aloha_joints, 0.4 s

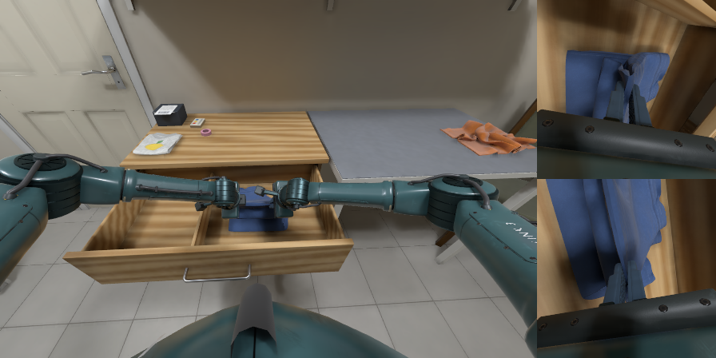R joints 71 27 -99 89 -137 48 -13, 562 -43 88, 53 27 -81, 84 1 55, 6. L joints 84 22 -116 88 47 -55 -1, 568 91 85, 54 -1 -84, 84 -1 54, 9. Torso joints 297. Base. Head -3 41. Camera 113 -4 604, 75 -4 -66, -5 -100 0
[1.468, 0.388, -2.029, 1.542, 0.815, -0.952, -0.019, 0.08, 1.246, 0.471, -1.725, 1.557, -2.399, 0.830, -0.233, 0.05, 0.297, 0.000, 0.000, 0.000, -0.052, 0.722]

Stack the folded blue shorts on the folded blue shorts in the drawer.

[1.440, 0.408, -2.034, 1.602, 0.806, -0.979, 0.015, 0.05, 1.215, 0.487, -1.743, 1.614, -2.425, 0.857, -0.183, 0.04, 0.295, 0.000, 0.000, 0.000, -0.051, 0.722]
